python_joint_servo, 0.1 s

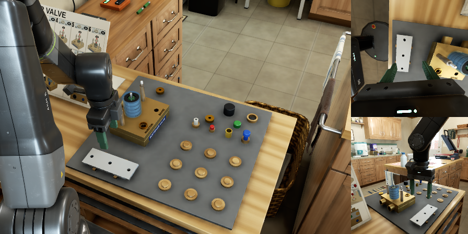R joints -27 28 115 0 37 103, 388 97 950, 0 0 -100, 97 25 0, 69. Torso joints 508. Base. Camera -120 -365 1677, 63 32 -71, 44 -90 -1
arm.servo_j([-0.478, 0.489, 2.007, -0.003, 0.642, 1.799])
arm.gripper.move(0.069)
torso.move(0.508)
base.move(0.000, 0.000, 0.000)

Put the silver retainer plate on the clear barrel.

arm.servo_j([-0.493, 0.557, 2.073, -0.004, 0.509, 1.955])
